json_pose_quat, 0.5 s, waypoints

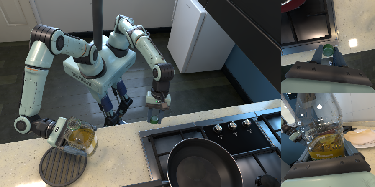R 313 -539 1070, 95 31 -5, 29 -94 -18, 81. L 448 -287 999, 14 -29 -95, -90 -43 0, 35. Camera 583 -732 1702, -28 58 -76, 85 52 8
{"right": {"position": [0.313, -0.539, 1.070], "rotation": [0.167, -0.724, -0.049, -0.667], "gripper": 0.081}, "left": {"position": [0.448, -0.287, 0.999], "rotation": [0.088, 0.833, -0.528, 0.139], "gripper": 0.035}}

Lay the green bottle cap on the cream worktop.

{"right": {"position": [0.250, -0.611, 1.052], "rotation": [0.068, -0.706, -0.062, -0.703], "gripper": 0.078}, "left": {"position": [0.354, -0.356, 0.945], "rotation": [0.030, 0.765, -0.636, 0.093], "gripper": 0.030}}
